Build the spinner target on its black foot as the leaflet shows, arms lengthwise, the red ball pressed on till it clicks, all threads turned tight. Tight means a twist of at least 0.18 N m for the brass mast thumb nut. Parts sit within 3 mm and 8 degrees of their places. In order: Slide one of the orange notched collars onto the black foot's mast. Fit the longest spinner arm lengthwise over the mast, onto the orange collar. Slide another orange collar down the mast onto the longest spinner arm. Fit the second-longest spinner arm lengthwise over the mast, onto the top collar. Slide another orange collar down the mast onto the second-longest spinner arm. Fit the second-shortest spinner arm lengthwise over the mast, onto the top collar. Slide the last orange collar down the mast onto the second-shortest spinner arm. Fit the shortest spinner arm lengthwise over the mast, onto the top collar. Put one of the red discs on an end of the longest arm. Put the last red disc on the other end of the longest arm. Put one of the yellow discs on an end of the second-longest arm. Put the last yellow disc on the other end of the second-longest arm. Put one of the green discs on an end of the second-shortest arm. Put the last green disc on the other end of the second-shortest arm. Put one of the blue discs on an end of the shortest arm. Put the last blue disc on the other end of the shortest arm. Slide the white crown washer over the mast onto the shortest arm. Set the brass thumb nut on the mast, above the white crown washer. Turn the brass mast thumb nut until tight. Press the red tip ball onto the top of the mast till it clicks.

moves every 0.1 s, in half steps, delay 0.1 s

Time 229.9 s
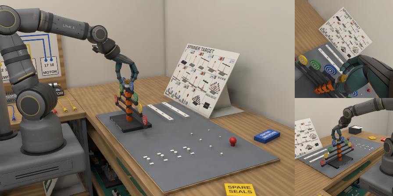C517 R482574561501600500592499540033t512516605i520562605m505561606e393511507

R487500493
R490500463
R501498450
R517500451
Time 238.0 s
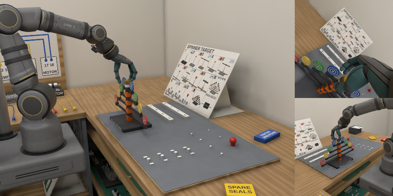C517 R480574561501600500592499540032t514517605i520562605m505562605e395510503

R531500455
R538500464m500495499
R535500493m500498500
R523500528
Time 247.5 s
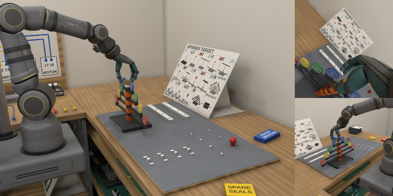C517 R481574563500600500592500540032t513517604i520561605m506562605e398509501

R511500451t499499500
R531502455t499499500m499495499
R544500462m499494499
R543500496i499495499
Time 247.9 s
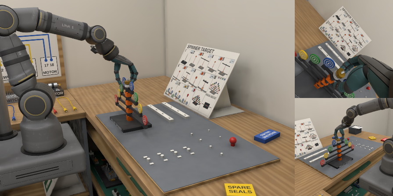C517 R482574555500600500592499540035t513517604i521566606m506564605e395510499

R531500531m500499500
R509500549m500501500
R491500547500502500500i500501500m500501500
R472500543
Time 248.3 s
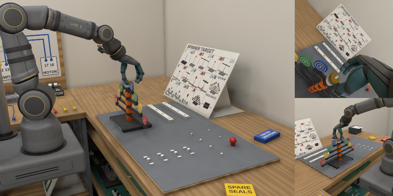C517 R487574557500600500592500540035t509514604i520561605m505561605e402509501

R458500536t508507500
R462498502t507509500
R473498467t502503500
R493500449t499500500
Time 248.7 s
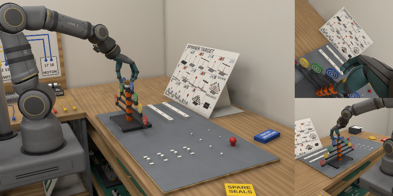C517 R481574563500600500592500539032t513517604i520562605m505562605e399509501

R513500449
R533502453m499494499
R544500464m499493499
R540500498i499495500m500497500
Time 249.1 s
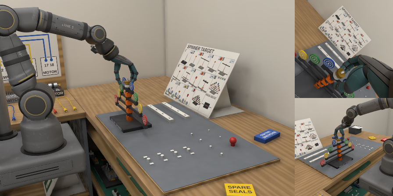C517 R482574555500600500592500539035t513517604i521566605m505563605e395510498

R531500533m501500500
R511500549i500499500m500501500
R493500548
R470500543t504503500
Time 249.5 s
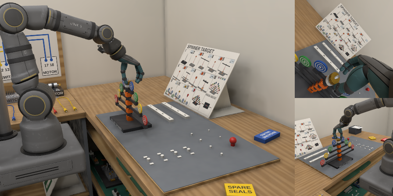C517 R487574557500600500592500539035t509514604i520561605m506561605e402509500

R456500536t510506500
R459498504t511509500
R473498467t503504500
R493500449t499500500
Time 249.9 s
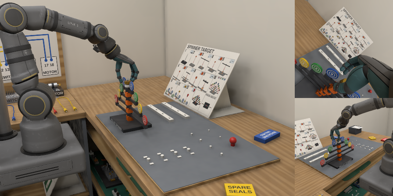C517 R481574563500600500592500539032t514517604i520561605m505562605e399509501

R513500449
R533502453
R544500458m499493499
R535500473m500497500
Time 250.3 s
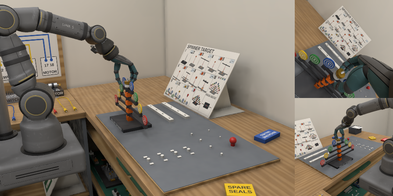C517 R482574555500600500592500540035t513517604i521566606m505564605e396510498

R519500490m500499500
Rm500501500
hold
hold
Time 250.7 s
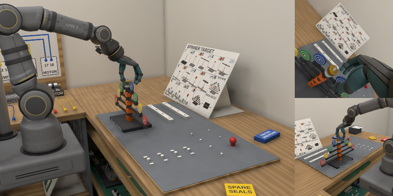C517 R486574551500600500592500539032t513517604i520562605m505561605e398509498

R508500521
R514500544
R507500553
R491500549
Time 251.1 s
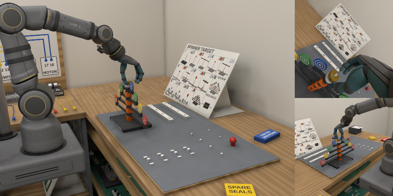C517 R487574556500600500592500539033t512516604i520561605m505562605e401509499

R470498543t504503500
R456498536t510505501
R461498504t511509500
R475500467t503503500
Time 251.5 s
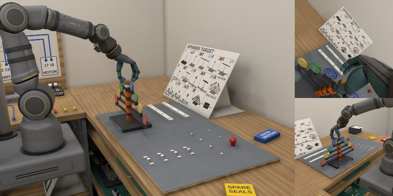C517 R482574563500600500592500539034t512516605i520561605m505562605e401509501

R495500449t499501500
R511500449t498499500
R531500455m500495499
R542500462i499498500m500493499
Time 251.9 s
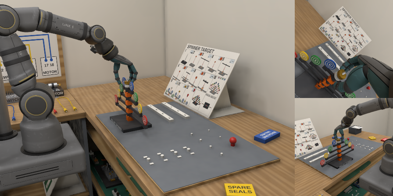C517 R481574556501600500592499540036t513517604i521566606m505565606e396510498

R529502487i498495500m500497500
R509502515500498500500m500499500
R493504529500488500500m500501500
R489504529500474500500
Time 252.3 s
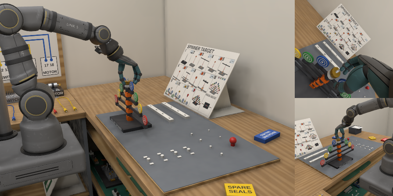C517 R485574554500600500592500540031t513517604i520561606m505561605e399509498

R492502519500446500500i501501500
R497502508500422500500
R502500502500406500500
R504500498500408500500
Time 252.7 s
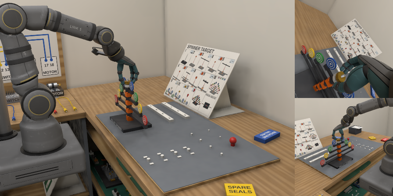C517 R483575558500600500572500570032t513517604i520562606m505562605e403509495

R504500500500434500500
hold
hold
hold
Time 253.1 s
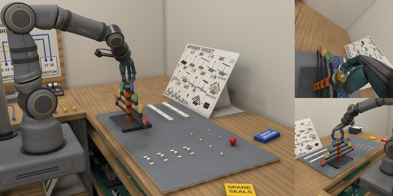C517 R483575558500600500542500591032t513517604i520562606m505562605e410508494

hold
Rt500505500i500494500m500495500
hold
Ri500494500m500495500
Rt500504500i499494500m500495500
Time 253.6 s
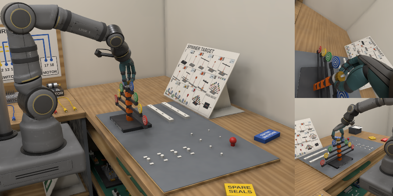C517 R483575558500600500542500591024t513520604i520557606m505558605e410508494

Rt500499500i500494500m500495500
Ri500498500m500495500
Rt500501500i500497499m500499500
Rt501513497i498493498m500496498
Rt502523493i498488496m499492496
Rt502525491i498486495m499490495
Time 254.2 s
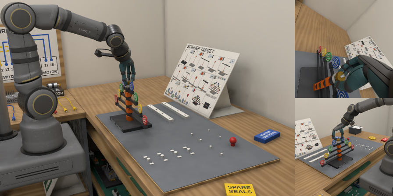C517 R483575558500600500542500591019t513522604i520554606m505553605e410508494

R502498498500508500500i498486495
R502498498500522500500t502520494i497488496m500491496
R502498500500536500500i497488496
R502498498500544500500
R502498498500544500500t505523492i498487496m500490496
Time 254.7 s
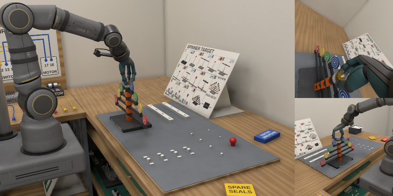C517 R483575558500600500552500585018t511523604i520553606m505553605e408508493

R502498498500544498500t506525491i497486495m499488495
R502498500500544498500t506520493i497488496m500491496
R502498500500544500500t507522492i497487495m500491496
R502498500502544500500t508525491i497485495m500490496e476502524
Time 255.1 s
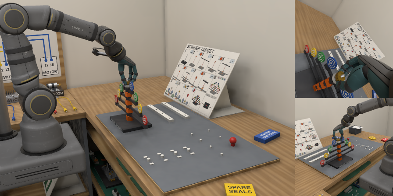C517 R483575558500600500573500568017t509523604i520553606m505552605e404508494

R500498500502544500500t509528489i497484494m499488495
R500498500500546500500t510528489
R500500500500546500500t511528489
R502498500500546500500t512528489
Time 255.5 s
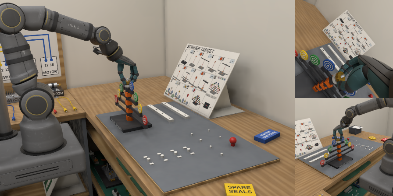C517 R483575558500600500589500545016t507523604i520552606m505552605e400509498

R502498500500544500500
R502498500500540500500t514528489
R502498500500530500500
R500498502500522500500
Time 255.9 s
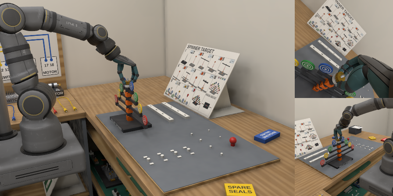C517 R483575557500600500598500520016t507523604i520552606m505552605e398509502

R500498502500516500500t516528488
R502498502502516500500
R502498502502516500500
R502498502500516502500
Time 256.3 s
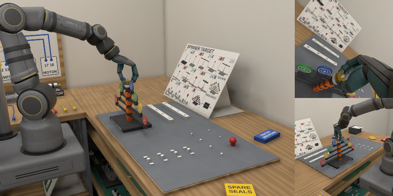C517 R483575557501600500600499508016t507523604i520552606m505552605e398510504

R502498502500516502500t518529487i497484493m499488494
R502500500500498500500
hold
hold
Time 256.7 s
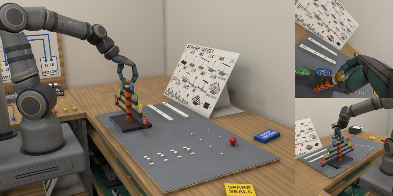C517 R483575557501600500600499501015t507523604i521552605m504551604e399509505

Rt517528487i496482493m501491496
hold
R502500500500500500500
Ri494481492
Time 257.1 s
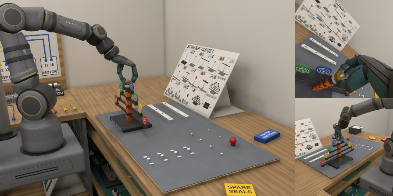C517 R483575557501600500600499504015t510524604i523553606m505550604e398510505

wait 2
Rt514528488m500496498
Ri499481493
Rt510520493i500486496m500498499
Rt503506499i500496499m500499500
Rt500499500i499500500m500501500
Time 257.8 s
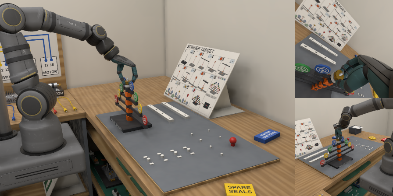C517 R483575556501600500600499504014t512524604i520554606m505547603e398510505

Rt500499500i499501500m500501500
Rt501499500i499502500m500502500
Rt502499500i499503500m500502500
Rt502495499i499506499m500509500
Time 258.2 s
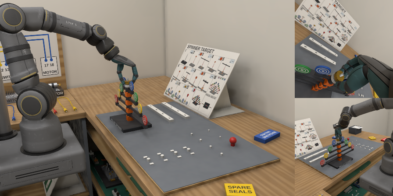C517 R483575557501600500600499504019t510521604i518556606m505549603e398510505

Rt503493500i501506499m500514501
R502500502m501515501
Rt501499500i502502500m501507501
Rt500501500m500501501
